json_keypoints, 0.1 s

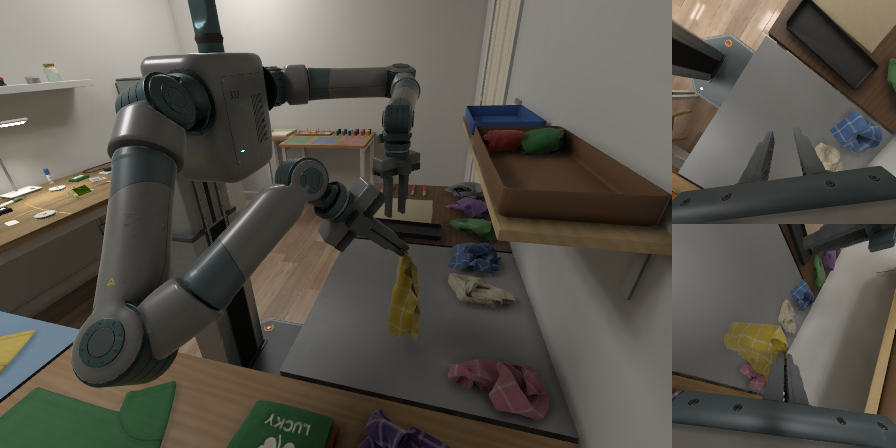R 543 -202 1028, 59 43 -68, 59 35 73, 3. L 500 89 972, 0 0 -100, 71 70 0, 36. Camera 591 -768 1377, -27 85 -46, 96 28 -5
{"right": {"points": [472.6, -254.0, 1109.7, 536.5, -206.3, 1019.4, 549.9, -198.2, 1036.0]}, "left": {"points": [500.4, 88.9, 1091.6, 520.3, 109.0, 971.6, 480.2, 69.4, 971.6]}}

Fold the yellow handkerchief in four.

{"right": {"points": [498.2, -240.2, 1123.8, 562.8, -205.2, 1028.0, 579.6, -196.9, 1045.9]}}
